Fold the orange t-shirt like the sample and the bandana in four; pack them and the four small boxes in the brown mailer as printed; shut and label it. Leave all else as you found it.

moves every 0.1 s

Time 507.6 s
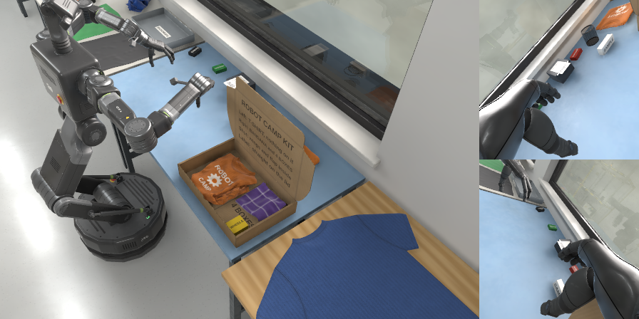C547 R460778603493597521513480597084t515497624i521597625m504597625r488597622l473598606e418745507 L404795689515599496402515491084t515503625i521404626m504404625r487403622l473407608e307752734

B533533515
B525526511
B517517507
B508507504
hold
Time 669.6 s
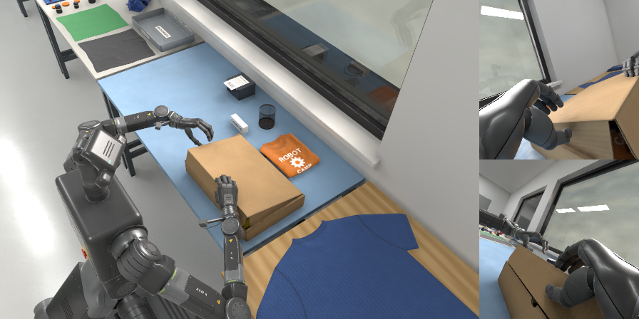C547 R481814502473556578508421560033t519524624i521573626m504573625r488575622l473570609e496810373 L464813566558566453424565498037t515478624i521426625m504425625r488426622l472424609e349796558

Rr500499500 L509476507500499505500t500501500i500501500m500502500r500504500l500504500
Rt496499500i500499500m500499500 L513478507500499506500t500497500i500503500m500501500r500506500l500506500
L518487506500498506500t500499500i500501500m500502500r500502500l500501500
L524496502500498506500t500496500i500505500m500505500r500505500l500505500
Rt496499500 L531499497500499506500t500496500i500505500r500504500l500505500
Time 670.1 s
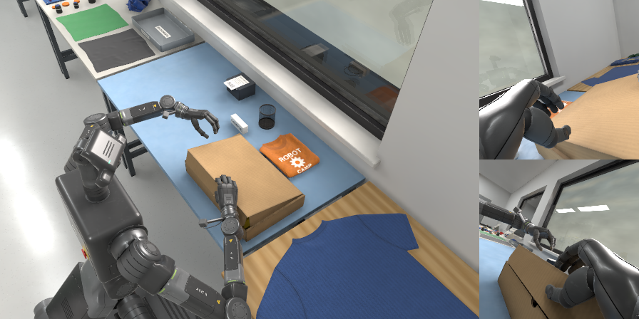C547 R481814502473556578508421560034t519524624i521573626m504573626r488574622l473570609e496810373 L472805569552572454418557496030t515475624i521430625m504430625r488432622l472429609e357790562

L536501491500499506500i500505500m500505500r500505500l500505500
Rt497498500 L539502486500498506500t500496500i500505500m500505500r500505500l501505500
L542502483500498505500t500496500i500505500m500505500r500505500l501506500
L543502482500498505500t500496500i500505500m500505500r500505500
R498498500499501500500i501500500m500500499 L543503481500498506500t500496500i500505500m500505500r500506500l500506500
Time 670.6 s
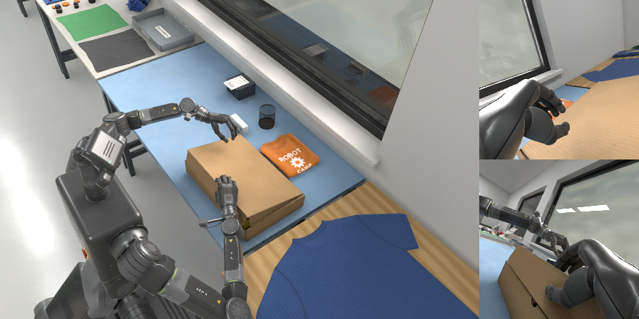C547 R481814502473556578508421560035t519523624i521572626m504573626r488574622l473570609e496810373 L493807562545577455412548494015t515469624i521439625m504438625r488440622l473439610e377789563

R495496499498503500500t496498500i500501500m500501500l500503500 L541503482500498506500t500496500i500505500m500505500r500506500l500506500
R493493497497506500500t497495500i500504500m500504500r500503500l500508500e525459501 L539504483500499505500t500496500i500505500m500505500r500506500l500506500
R492491496496507499500l500508500e530446505 L535506486500499504500t500496500i500506500m500505500r500505500l500505500
R493492495495508499500t498495500i500504500m500504500r500503500l500507500 L533509487500498503500t500496500i500506500m500505500
R493496496494508500500t499495500i500504500m500504500r500504500l500505500 L532513488501498503500t500496500m500505500
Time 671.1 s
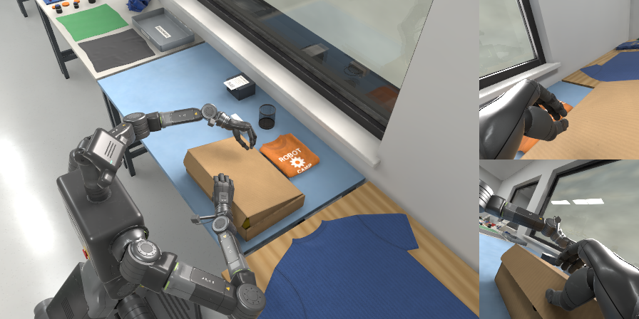C547 R478812501481561577514424564044t515517624i521576626m504577625r488577622l473579609e507790375 L514811554539580455409539491001t515463624i521447626m504446626r488448622l472447610e397786558

R493499497494508500500l500504500 L530516488501499503500t500495500
R494501498495507499500t500496500i500504500m500504500r500504500l500504500 L526517489500499503500t500495500
R496502499495506499500t500497500i500503500r500503500l500503500 L521515490500499502500t500495498i500504498m500502499
R498503501496504500500t500496500i500504500m500504500r500504500l500503500 L516511493500499501500t501489496i500507497m500503498
R499502501498503500500l500502500 L510507495t500496498i500504498m500502499
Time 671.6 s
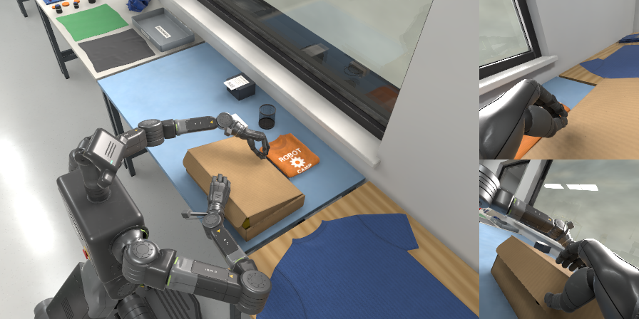C547 R477813500490568573522430568055t515512624i521582626m504582625r488583622l473585609e511781380 L527820549536582455407535490000t515458624i521449625m504450625r488449622l472447610e413787550

L504503498i500503499m500501500
L500500499501500500500
R499499500
hold
hold
hold
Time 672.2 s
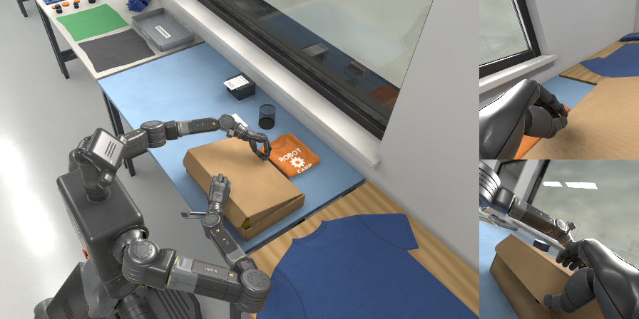C547 R477813500491569572523431568059t515510624i521584626m504584625r488584622l473586609e511781380 L528821549535582456407535490000t515459624i521448626m504450625r488449622l472447610e414787548

R498498501 L499499501
hold
hold
hold
L499503499
L499507499
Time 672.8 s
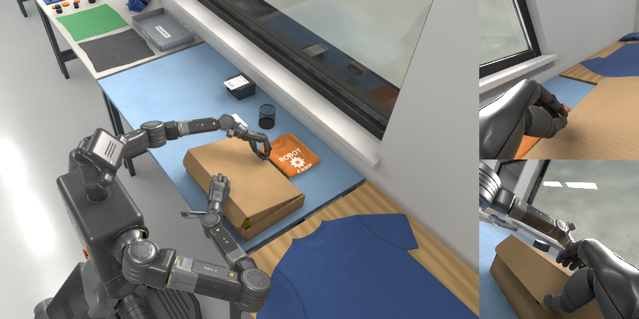C547 R477813501491569572523431568059t515510624i521584626m504584625r488584622l473586609e511781381 L528822549535582456407535490000t515459624i521448626m504450625r488449622l472447610e414788548

R501501501 L499508499
R503503503 L499506500
R505503504 L499504499
R506502504 L499504499t500494498i499505498m500501499r500501499
R507502505e501497504 L499504499
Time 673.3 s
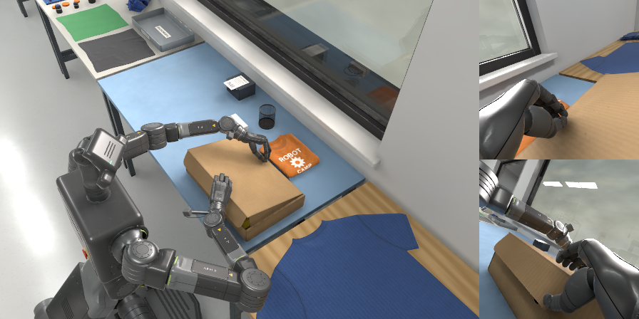C547 R479814502491569572523431568059t516509624i521584626m504584625r488584622l473586609e511782382 L528824549536582456407535490000t515458624i521448626m504450625r488448622l472447610e415789547

R508501506e501497505
R507499506e500500504 L499504499i500508498l500504500
R507499506t497503500 Lr500501500
R507499505t496504500
R507499504t496506500
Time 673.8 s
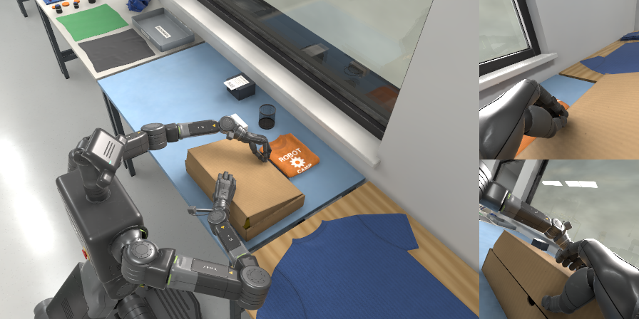C547 R482815505491569572523431569062t517506624i521584626m504584625r488584622l473586609e511781383 L528824549536582456407535490000t515457623i522449626m504450625r488448622l472451610e415789547

R504499503500500499500
Rt495507500
hold
Rt495507500
hold
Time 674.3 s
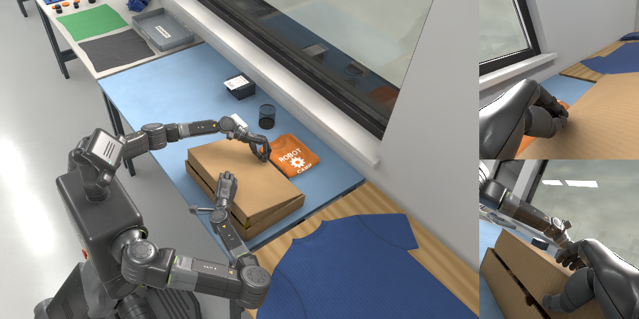C547 R483815506491569572523431569060t516508625i521584626m504584625r488584622l473586609e511781384 L528824549536582456407535490000t515457623i522449626m504450625r488448622l472451610e415789547

Rt495507499
hold
hold
Lm500502500
hold
Rt498503500i500499500m500499500r500499500l500499500
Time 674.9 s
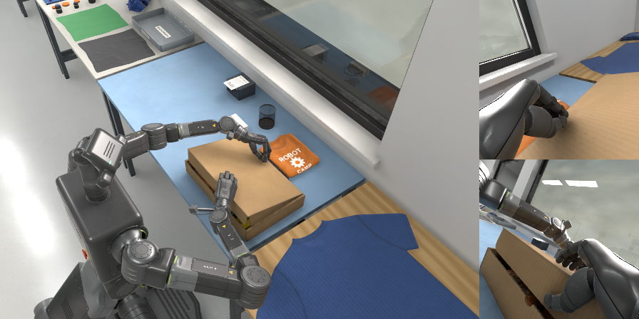C547 R483815506491569572523431569058t515511624i521584626m504584625r488584622l473586609e511781384 L528824549536582456407535490000t515457623i522450626m504451625r488449622l472451610e415789547

R502501501 Lr500501499
R502503501t499502500i500498500m500498500r500498500l500498500
R501506500t499505500m500499500r500495500l500495500
R500508500t499511499i500496499m500498499
R500508499t499520497i500492499m500496499
